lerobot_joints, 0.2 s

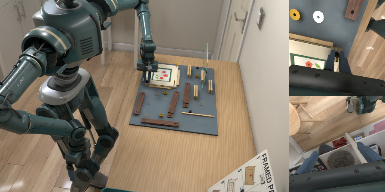R joints 74 86 -125 129 -130 54 -123, 222 -352 16, 0 -1 -100, 1 100 -1, 110. L joints 68 74 -109 128 -122 63 -16, 279 298 38, 0 0 -100, -98 -20 0, 13. Torso joints 459. Base. Camera 693 -1023 1003, -24 75 -61, 94 33 4
{"right_j1.pos": 73.6, "right_j2.pos": 86.4, "right_j3.pos": -125.3, "right_j4.pos": 129.2, "right_j5.pos": -129.7, "right_j6.pos": 53.8, "right_j7.pos": -122.7, "right_grip.pos": 100, "left_j1.pos": 68.1, "left_j2.pos": 74.5, "left_j3.pos": -109.4, "left_j4.pos": 128.0, "left_j5.pos": -122.4, "left_j6.pos": 63.4, "left_j7.pos": -16.1, "left_grip.pos": 11, "t1.pos": 458.9, "forward.pos": 0.0, "left.pos": 0.0, "turn_left.pos": 0.0}

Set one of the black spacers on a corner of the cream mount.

{"right_j1.pos": 73.7, "right_j2.pos": 86.4, "right_j3.pos": -125.3, "right_j4.pos": 129.3, "right_j5.pos": -129.6, "right_j6.pos": 53.8, "right_j7.pos": -122.7, "right_grip.pos": 100, "left_j1.pos": 68.1, "left_j2.pos": 74.5, "left_j3.pos": -109.4, "left_j4.pos": 128.0, "left_j5.pos": -122.4, "left_j6.pos": 63.4, "left_j7.pos": -16.1, "left_grip.pos": 25, "t1.pos": 458.8, "forward.pos": -0.2, "left.pos": 0.1, "turn_left.pos": 0.0}
